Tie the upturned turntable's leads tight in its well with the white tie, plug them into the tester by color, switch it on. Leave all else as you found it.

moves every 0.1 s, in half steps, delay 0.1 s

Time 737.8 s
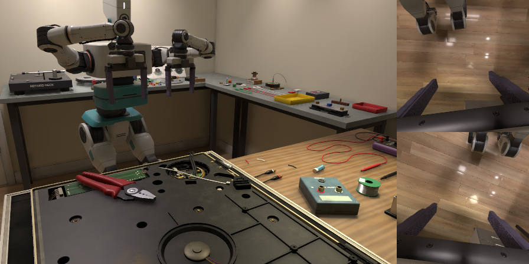C519 R434565530500600500575500566128e360508541 L481572602500600500575500566128e514522667

hold
R500496500 L500496500
R500484500e500486500 L500486500e500486500
R500470500e500468500 L500470500e500470500
R500458500e500458500 L500458500e500458500
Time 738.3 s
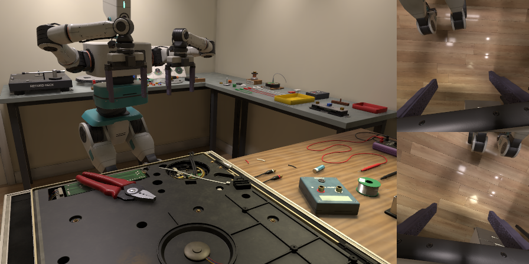C519 R434561530500600500575500566128e360505541 L481568602500600500575500566128e514519667

R500450500e501456502 L500450500e500454500
R500452500e501458502 L500452500e499456498
R500458500e500460500 L500458500e500460500
R500462500e500460500 L500462500e500460500
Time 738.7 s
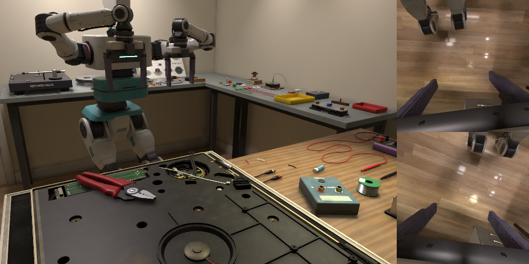C519 R434551530500600500575500566128e360495541 L481558602500600500575500566128e514509667

R500462500e500462500 L500462500e500462500
R500462500e500462500 L500462500e500462500
R500462500e500462500 L500462500e500462500
R500462500e500462500 L500462500e500462500
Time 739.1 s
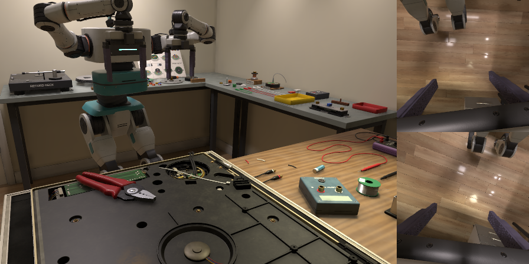C519 R434542530500600500575500566128e360486541 L481549602500600500575500566128e514500667

R500464500e500462500 L500462500e500462500
R500466500e500462500 L500464500e500462500
R500472500e499466498 L500472500e502466499
R500484500e499478498 L500486500e503478501
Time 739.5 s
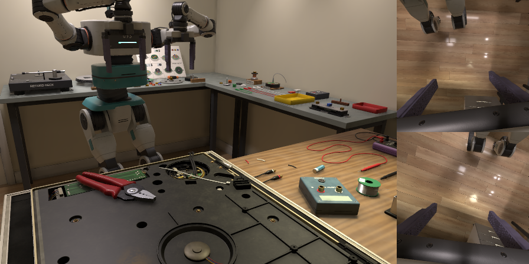C519 R434534530500600500575500566128e360478541 L481542602500600500575500566128e514492667

hold
hold
L500498500
hold
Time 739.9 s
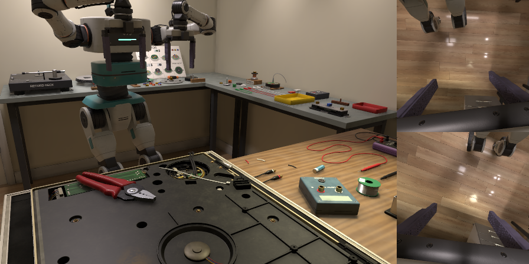C519 R434534530500600500575500566128e360477541 L481541602500600500575500566128e514491667

R500498500500500500460 L500498500500500500460
R507500502500496500460 L501502502501496504460
R515504508499492498460 L504504505504490507460
R525510513497486497500 L507506508508482512500
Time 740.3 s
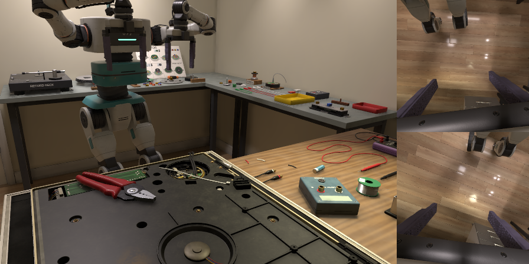C519 R435534531501600500574500568120e361477541 L481542602497600501573501569127e514492668

R533512517496480495460 L505508509510476518460
R538512520496478495460 L507508508508472520460
R538512522496478495460 L507506508508472520460
R539512524496478495477 L506504506510472520460
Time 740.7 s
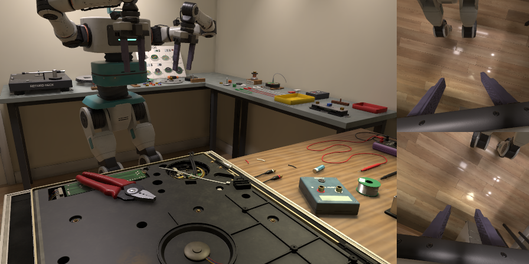C519 R443537535504600497562499579040e366479541 L482543604482598506557505582078e515495670

R537512524498478494500 L508502504508472519460
R535512525498478494500 L511500501508470519474
R535512525496478495500 L511498501508470519500
R535512527496478495500 L513498500506472519500
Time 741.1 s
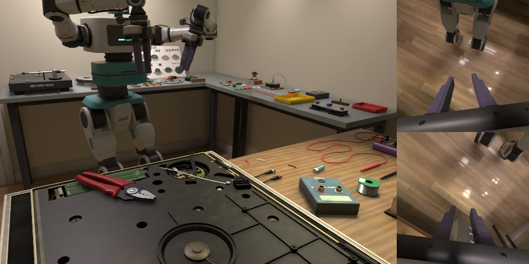C519 R451540540509600496547499588036e371480542 L484543605466594507536506593030e517498673

R534510529498478494500 L514498498506470519500
R534510529498478494500e518502505 L515496495506470519500
R534510529498478494500e519500507 L517492495505470517500
R533512532498478494500e519500507 L519492494505470517500
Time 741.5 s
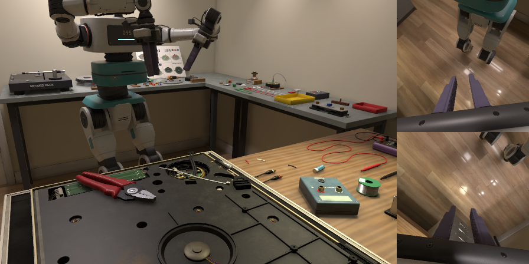C519 R459542547513599496531499595036e375481543 L488542604452588502513505599030e518501676

R533510532498478494500e518506505 L521492494503470518500
R533510532498478494500 L522492491503470518500
R532510534500480494500 L526490490503470518500
R528508531500482494500 L524490490503474516500
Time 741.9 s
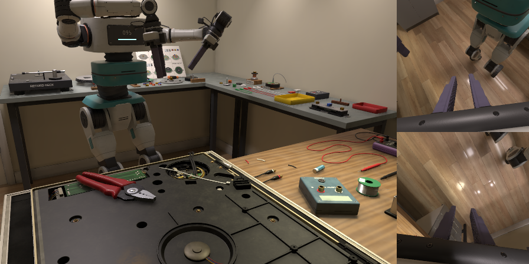C519 R466545554518598498515499599036e380482544 L493540602440580492489502599030e518503680

R520506523498486494500 L519492494502478512500
R513502515499490496500 L511496496502486506500
R504500507 L506498498
hold
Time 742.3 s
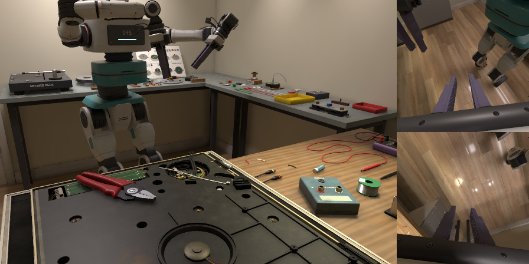C519 R469545558521598498507500600036e382483545 L496539601437577486478500597030e519503681

hold
hold
B502500499
B506500497
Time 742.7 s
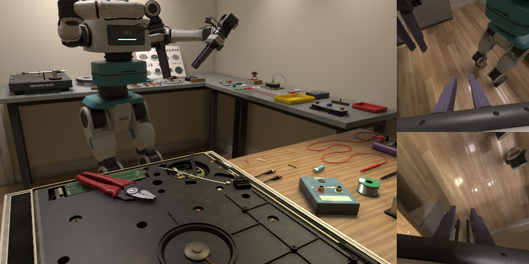C519 R469545558521598499507500600036e382483545 L496539601437577486478500598030e519503681

B513500495
B520500492
B526500490
B532500487
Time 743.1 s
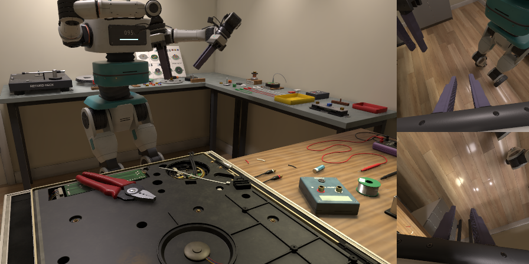C519 R472545550521598498510500600036e384483539 L500539592437577487480500598030e524503672

B538499485
B543499483
B548499481
B553499478
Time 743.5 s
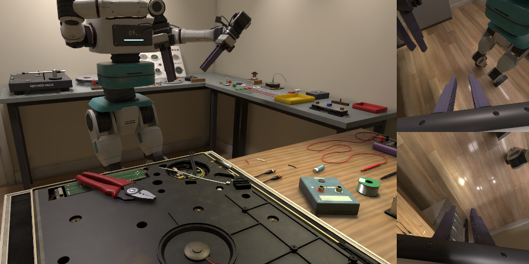C519 R478545531521598497515500599036e390483524 L508539572437577491486500599030e537503650

B557499477
B560499476
B564498474
B566498473
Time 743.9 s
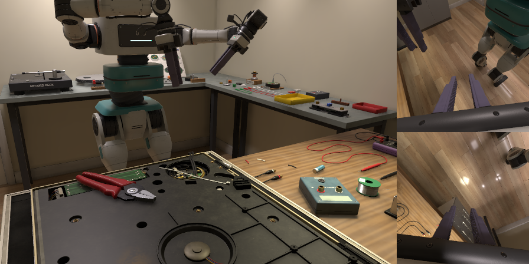C519 R485545503520598495522500597036e396483504 L518539542436577496493500600030e552503618

B568498472
B570498472
B571498472
B571498471
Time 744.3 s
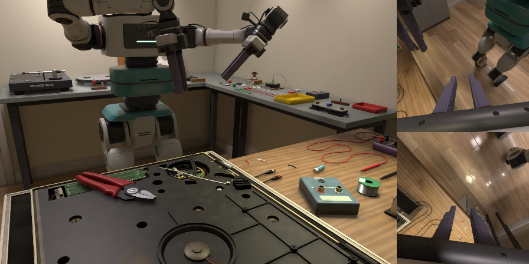C519 R490546471520598494531500595036e402483479 L526539507436577501502500600030e567503579

B570498471
B569499472
L498500501 B568499473
R500500500 B566498473
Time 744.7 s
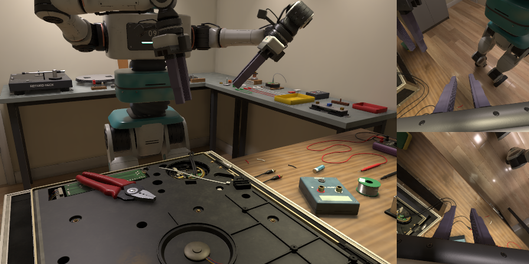C519 R492546438519598492539500592036e405483454 L532539471436577507511500599030e579503539

B563498474
B560499476
B556499477
B552499479
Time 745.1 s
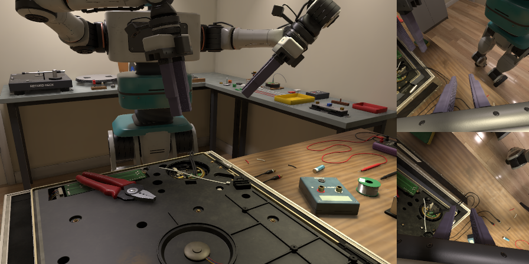C519 R492546410518598491546500589036e406483432 L534539439437577512518500598030e586503504

B548499481
B543499483
B537499485
B531500487
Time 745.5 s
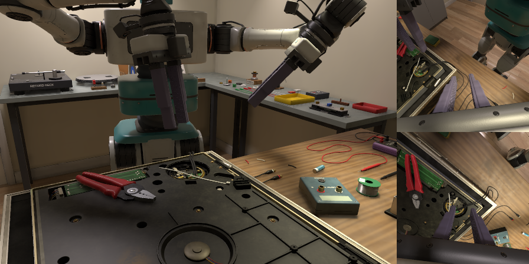C519 R490546389518598490551500586036e406483417 L533539416438577515524500597030e589503478

L501498502 B525500490
B519500492
B513500495
B506500497
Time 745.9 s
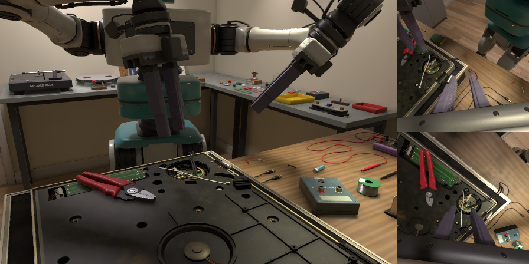C519 R489546380518598489553500585036e405483409 L533539406438577517526500596030e590503466

hold
hold
hold
hold
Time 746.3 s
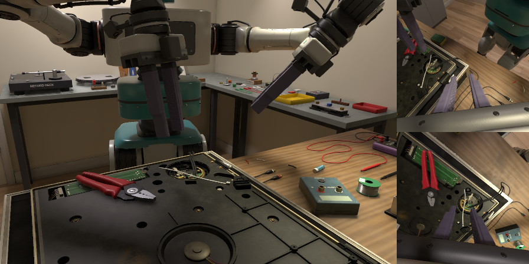C519 R489545380518598489553500585036e405483409 L533539406438577517526500596030e590503466

R506514498500500500477
R511528496
R519550494500502500500
R524564490
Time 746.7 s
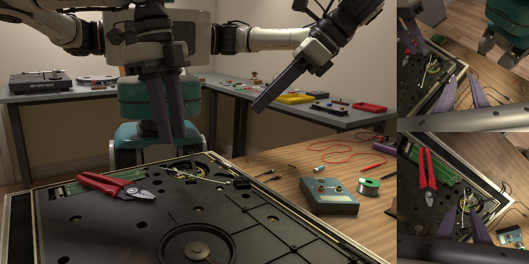C519 R491552379517598489554500584013e408486408 L533539406438577517526500596030e590503466

R524562490500502500500
R519550494
R514534498
R505522496
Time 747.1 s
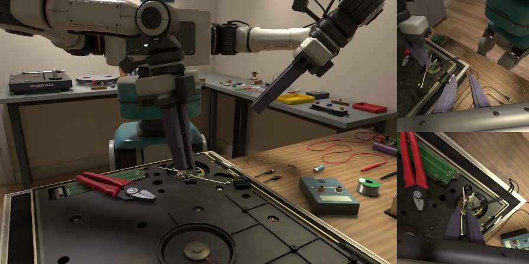C519 R496563377517598489554500584013e413492407 L533539406438577517526500596030e590503466

R500516500
R500512500
R500506500
R500502500
